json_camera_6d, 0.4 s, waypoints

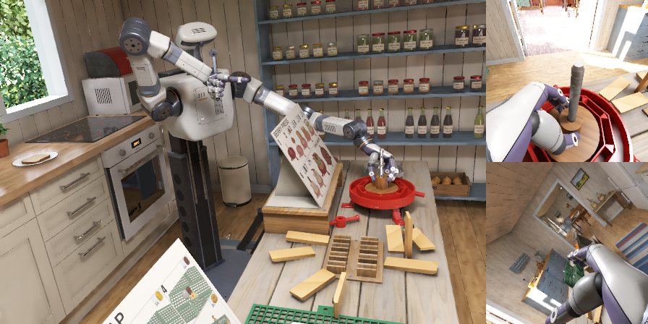R -33 -257 1369, 74 17 -65, -67 29 -68, 96, tips 15 -12 123, 21 106 124, 4 106 125, -13 107 122, -28 104 102. L 505 60 1536, -11 96 -26, -94 -2 34, 35, tips 14 -21 124, 24 -71 125, 6 -71 125, -10 -43 56, -22 -42 51. Base. Camera 744, -11 -94 -34
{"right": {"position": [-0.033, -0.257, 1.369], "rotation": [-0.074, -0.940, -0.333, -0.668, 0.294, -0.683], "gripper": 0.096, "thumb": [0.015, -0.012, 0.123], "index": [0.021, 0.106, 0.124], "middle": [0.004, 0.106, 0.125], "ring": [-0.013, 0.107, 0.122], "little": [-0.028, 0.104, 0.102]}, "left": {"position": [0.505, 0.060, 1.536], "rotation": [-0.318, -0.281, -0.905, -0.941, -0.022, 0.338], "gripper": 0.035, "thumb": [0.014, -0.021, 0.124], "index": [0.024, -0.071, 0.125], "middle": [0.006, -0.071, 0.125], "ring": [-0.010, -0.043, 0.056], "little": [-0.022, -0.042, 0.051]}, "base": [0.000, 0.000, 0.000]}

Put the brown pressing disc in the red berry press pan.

{"right": {"position": [-0.033, -0.257, 1.369], "rotation": [-0.074, -0.940, -0.332, -0.668, 0.294, -0.683], "gripper": 0.096, "thumb": [0.015, -0.012, 0.123], "index": [0.021, 0.106, 0.124], "middle": [0.004, 0.106, 0.125], "ring": [-0.013, 0.107, 0.122], "little": [-0.028, 0.104, 0.102]}, "left": {"position": [0.505, 0.063, 1.537], "rotation": [-0.319, -0.280, -0.905, -0.941, -0.020, 0.338], "gripper": 0.020, "thumb": [0.016, -0.036, 0.121], "index": [0.023, -0.063, 0.123], "middle": [0.006, -0.065, 0.123], "ring": [-0.010, -0.043, 0.056], "little": [-0.021, -0.042, 0.051]}, "base": [0.000, 0.000, 0.000]}
